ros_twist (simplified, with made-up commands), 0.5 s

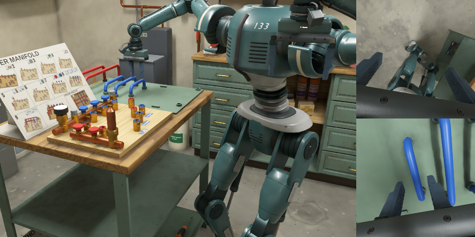R 179 -624 959, 0 0 -100, 50 -87 0, 40. L 270 309 1186, 0 1 -100, 58 -82 0, 110. Base. Camera 968 781 1399, -55 -74 -39, -81 59 0

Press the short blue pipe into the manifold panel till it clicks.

right_twist: {linear: {x: -0.001, y: -0.001, z: -0.028}, angular: {x: 0.00, y: 0.00, z: 0.00}}
right_gripper: {position: 0.040}
left_twist: {linear: {x: 0.000, y: 0.000, z: 0.000}, angular: {x: 0.00, y: 0.00, z: 0.00}}
left_gripper: {position: 0.110}
cmd_vel: {linear: {x: 0.000, y: 0.000}, angular: {z: 0.000}}
